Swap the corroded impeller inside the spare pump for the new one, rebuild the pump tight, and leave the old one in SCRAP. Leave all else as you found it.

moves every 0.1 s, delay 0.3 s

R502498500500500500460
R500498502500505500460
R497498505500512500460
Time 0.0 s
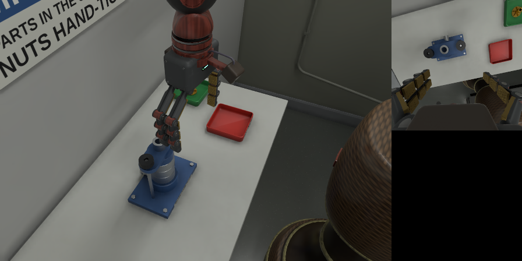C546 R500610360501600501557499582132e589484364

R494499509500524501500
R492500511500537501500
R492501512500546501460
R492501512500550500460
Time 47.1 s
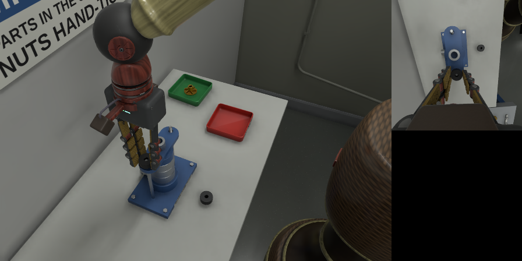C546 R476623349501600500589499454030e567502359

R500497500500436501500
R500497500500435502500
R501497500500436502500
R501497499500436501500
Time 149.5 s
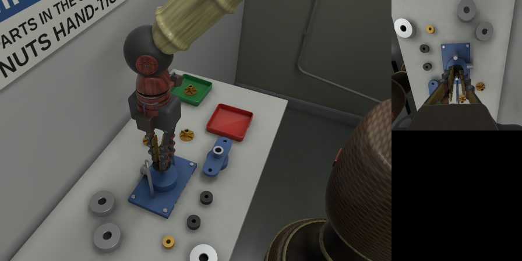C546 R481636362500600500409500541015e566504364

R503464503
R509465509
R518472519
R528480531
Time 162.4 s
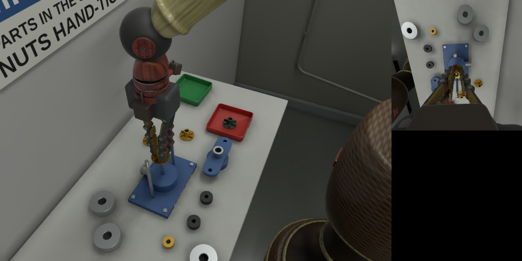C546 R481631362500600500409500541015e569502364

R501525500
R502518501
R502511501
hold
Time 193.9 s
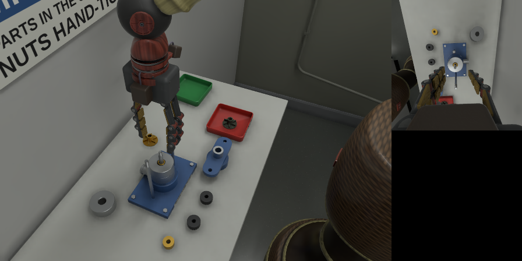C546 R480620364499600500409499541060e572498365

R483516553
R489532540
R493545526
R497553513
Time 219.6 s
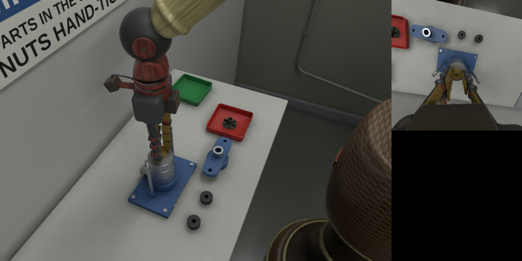C546 R481631361500600500478500402023e569502364

R501499501499565500500
R502499501499565500500
R502499501499564500500
R502499501500564500500
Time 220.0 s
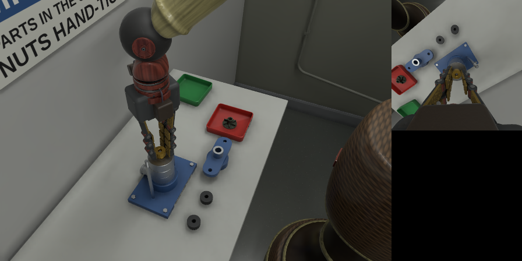C546 R481631361500600500412500453023e569502364

R502499500500564500500
R502499500499564500500
R502499500499564500500
R502499501499564500500
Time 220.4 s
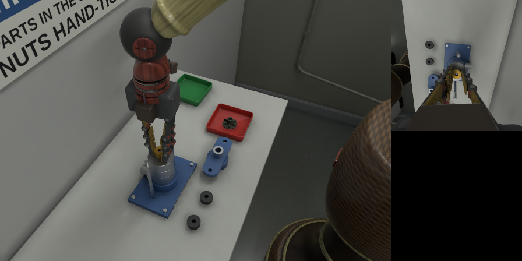C546 R481631362500600500408500540023e569501364

R502499500499564500500
R502499500499564500500
R502499500499564500500
R502499500499565500500
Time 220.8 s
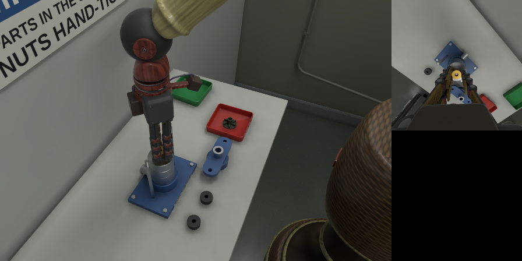C546 R481631362500600501463499593023e569501364

R502499500499565500500
R502499500499564500500
R502499500498564500500
R502499500499564500500
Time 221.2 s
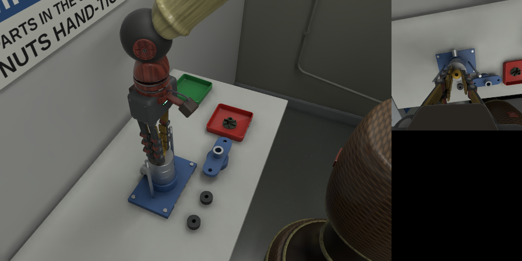C546 R481631362500600501560499580023e569501364

R502499500499564500500
R502498500499564500500
R502498500499564500500
R502498500500564500500
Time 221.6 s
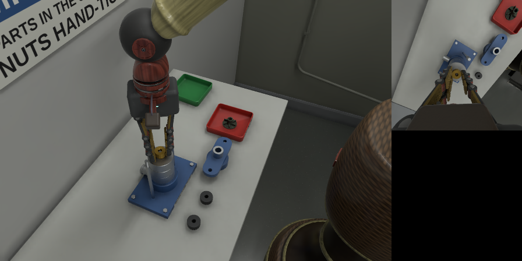C546 R481631361500600500600500503023e569502364

R502498500500564500500
R501498500499560500515
R502498500499540500508
hold
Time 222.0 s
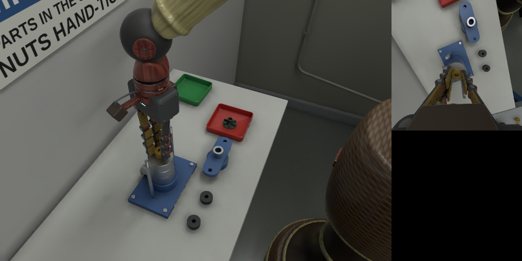C546 R481631361500600500565500424023e569501364

hold
hold
R501498501500500500500
hold
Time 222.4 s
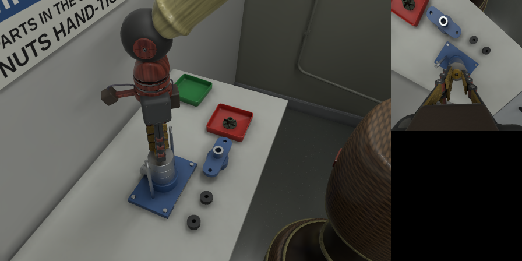C546 R481631361500600500524500403025e569501364

hold
R501498500
hold
hold
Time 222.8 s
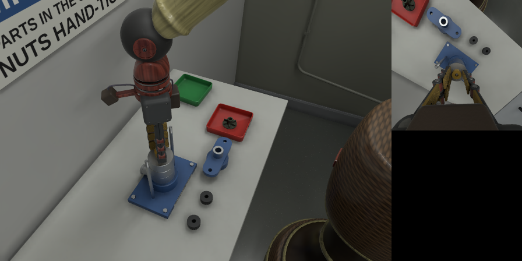C546 R481631361500600500524500403031e569501364

R502498500500475500500
R502498500500450500500
R502498500501437500500
R502498501501436501500
R502498501500436501500
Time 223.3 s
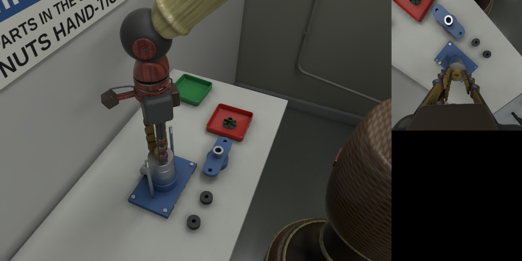C546 R481631361500600500544500410031e569501364

R502498501500436500500
R501498501500436500500
R501498500501436500500
R501498500501436501500
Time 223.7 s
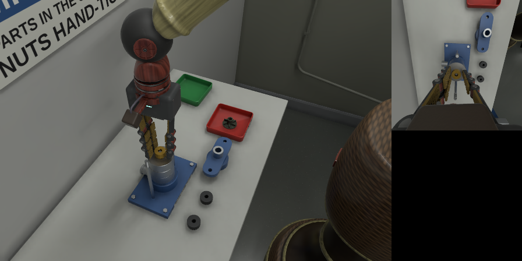C546 R481631361500600500598500478031e569501364

R502498500500436501500
R502498501500436500500
R501498501501436500500
R501499500501435500500
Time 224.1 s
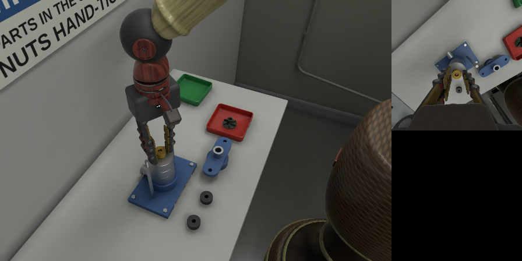C546 R481631361500600500578500563031e569501364

R501499500501436500500
R501498500500436501500
R501497501500436501500
R502498501500436500500
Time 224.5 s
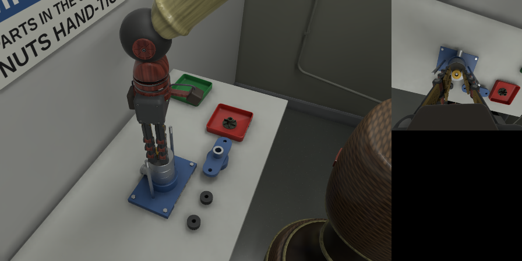C546 R481631362500600500499500600031e569502364

R501498500501436500500
R501498500501436501500
R501498500500436501500
R502498500500436500500
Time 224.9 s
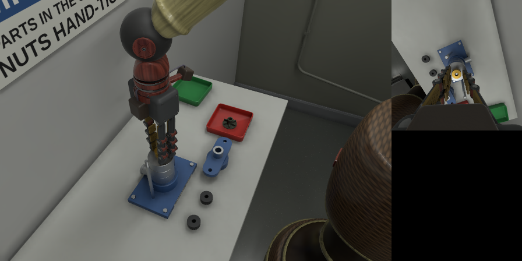C546 R481631362500600500421500562031e569502364

R501498500501436500500
R501498500501436501500
R502498500500436501500
R503498500500436501500
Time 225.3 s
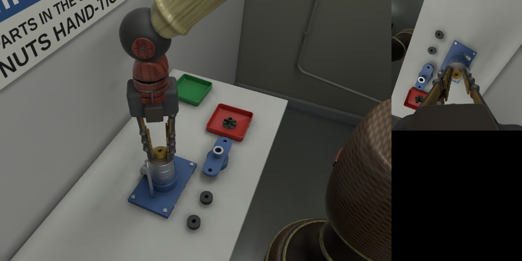C546 R481631362500600500403500477031e569502364

R502498500500440500488
R502498500500461500500
R501498500500484500500
hold
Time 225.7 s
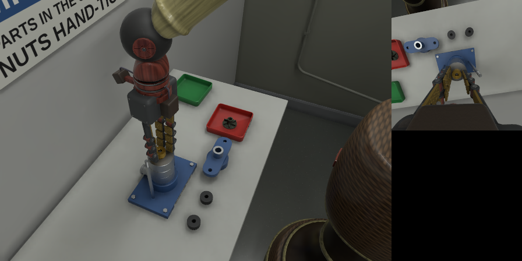C546 R481631361500600500458500409031e569501364

hold
hold
hold
hold
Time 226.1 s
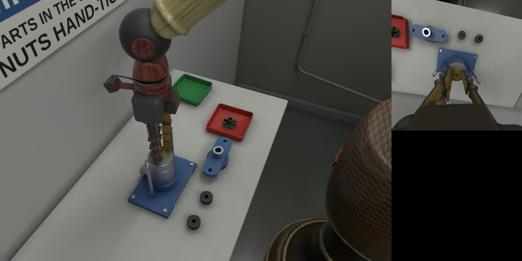C546 R481631361500600500480500402026e569502364

R502498500500504500500
R502498501500525500500
R501498501500548500500
R501498501500561500500
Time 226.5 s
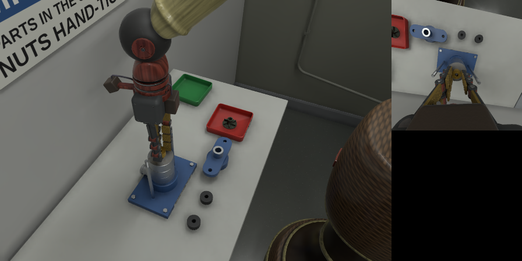C546 R481631361500600500480500402023e569502364

R501498501500564500500
R502498501499564500500
R502498501499564500500
R502498501499564500500
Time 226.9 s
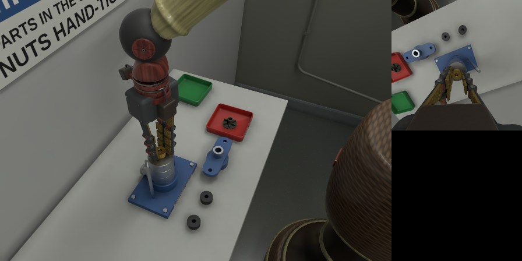C546 R481631361500600500424500435023e569502364

R502498501500564500500
R502498501499564499500
R502498500499564499500
R502498500499564500500
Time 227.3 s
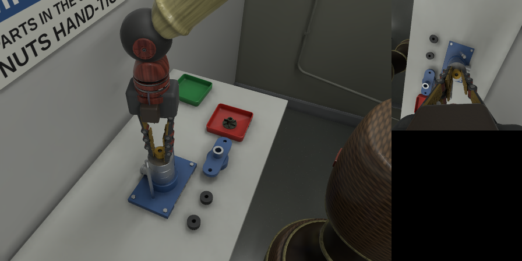C546 R481631362500600500402500519023e569501364

R502498500500564500500
R502498500499564500500
R502498500499564500500
R502498500499565500500
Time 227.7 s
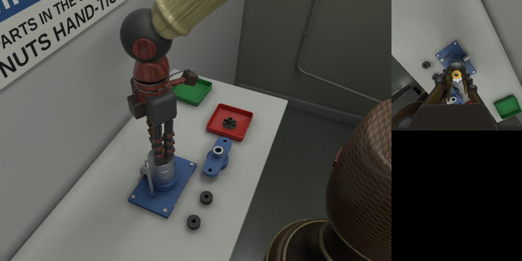C546 R481631362500600500453500588023e569501364

R502498500499565500500
R502498500499564500500
R502498500499564500500
R502498500499564500500
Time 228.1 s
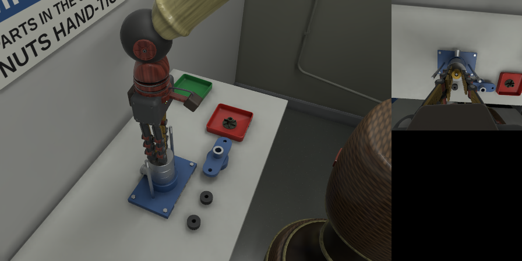C546 R481631362500600501541499591023e569501364

R502498500499564500500
R502498500499564500500
R502498500499564500500
R501498500499564500500
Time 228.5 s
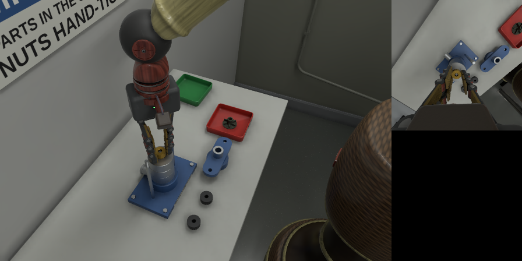C546 R481631362501600501593499536023e569502364

R501498500500564500500
R501498500500564500500
R501498500499560500514
R501498500499540500508
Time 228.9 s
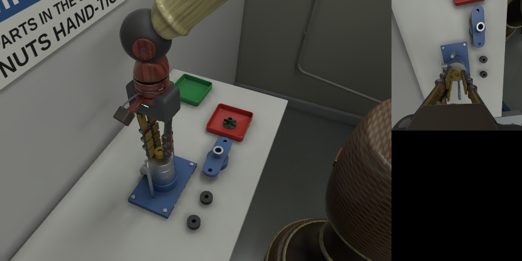C546 R481631361500600500586500450023e569502364

hold
R502498500500503500500
hold
hold
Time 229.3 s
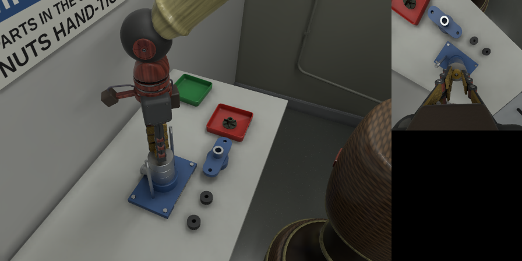C546 R481631361500600500524500403024e569502364

hold
hold
R501499501500475500500
R501498501501450500500
R502498501501436501500
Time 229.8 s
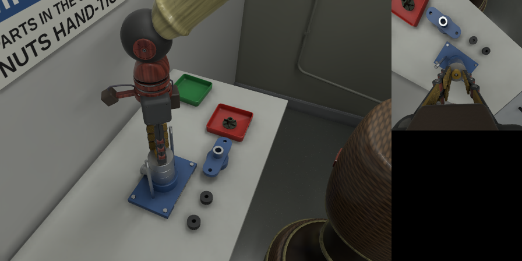C546 R481631361500600500523500403032e569501364

R502498500500436501500
R502498500500436500500
R502498501501436500500
R501498500501436500500
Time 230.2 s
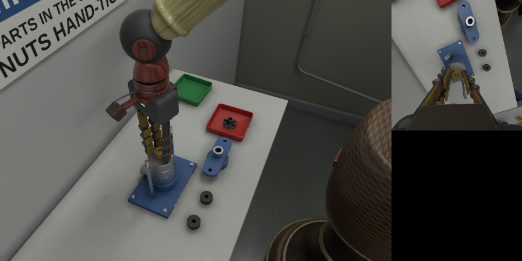C546 R481631361500600500579500438032e569502364

R502498500500436500500
R501498500500436500500
R502498501500436501500
R501498501500436501500
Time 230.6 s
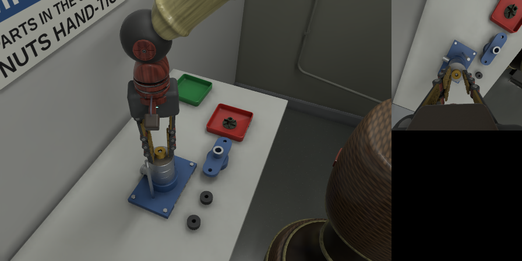C546 R481631361500600500597499523031e569502364

R501498501501436501500
R501498501501436500500
R502498500501436500500
R501498500500436500500
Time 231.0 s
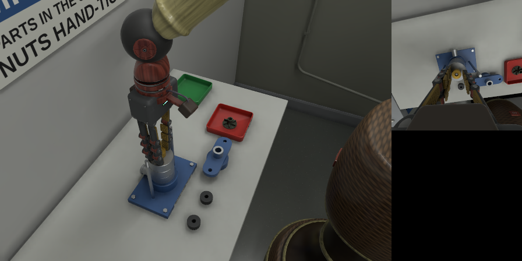C546 R481631362500600500543500590031e569501364

R501498500500436501500
R501498500500436501500
R502498500501436501500
R501498500501436500500
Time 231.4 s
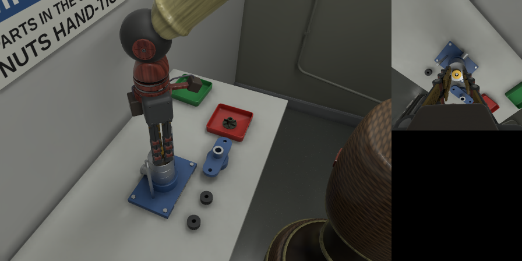C546 R481631362500600500456500590031e569502364

R501499500501436500500
R501499500500436501500
R502498500500436501500
R502497500501436501500
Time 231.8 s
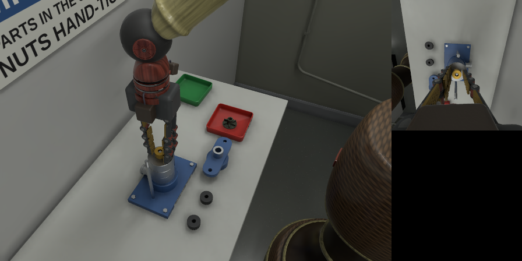C546 R481631362500600500405500532032e569502364

R502498500501435501500
R502498500501435500500
R501498500500440500488
R501498500500461500500
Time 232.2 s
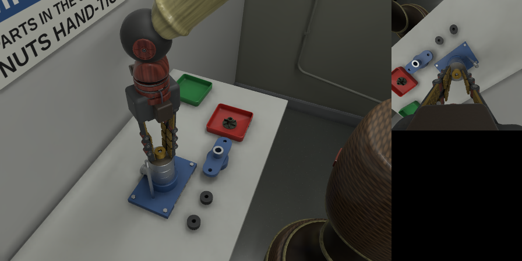C546 R481631361500600500423500437031e569502364

hold
hold
hold
hold
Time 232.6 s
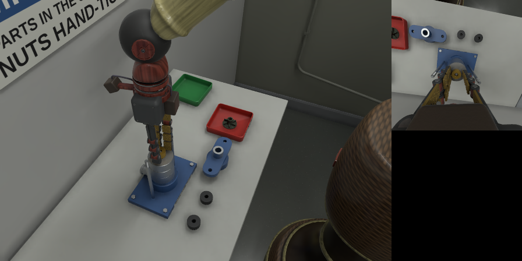C546 R481631361500600500480500402031e568502364

hold
hold
R502498500500504500500
R502498500500524500500
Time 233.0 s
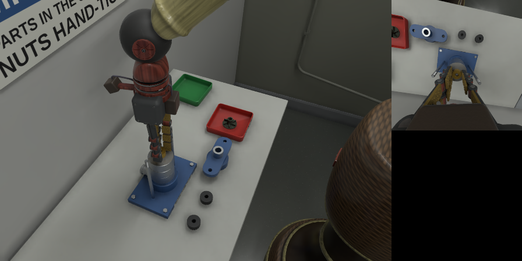C546 R481631361500600500480500402024e569502364

R501498500499548500500
R501498500499561500500
R501498500499564500500
R501498500500564500500
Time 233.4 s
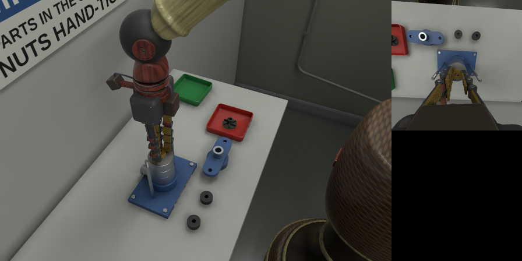C546 R481631361500600500460500408023e569502364

R501498500499564500500
R501498500499564500500
R501498500499564500500
R501498500499564500500
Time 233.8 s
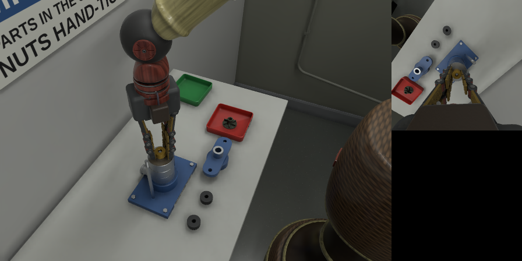C546 R481631362500600501403500474023e569502364

R501498500499565500500
R502498501499565500500
R502498501499564500500
R502498501499564500500
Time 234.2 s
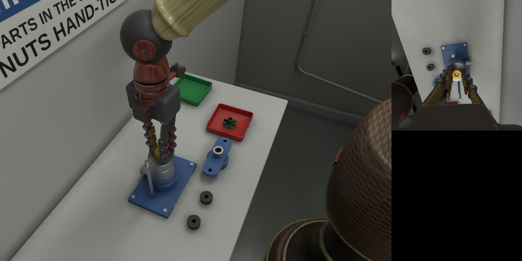C546 R481631362500600500419500559023e569502364

R502498500499564500500
R502498500499564500500
R502498500499564500500
R502498500499564500500
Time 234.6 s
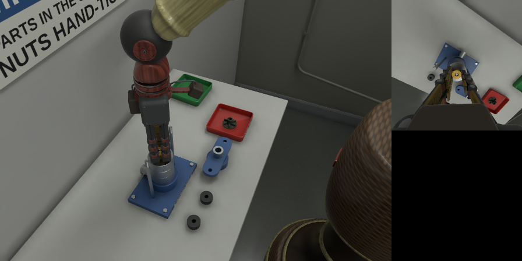C546 R481631362500600501485499599023e569502364

R502498501499564500500
R502498501499564500500
R502498501499565500500
R502498500499565500500
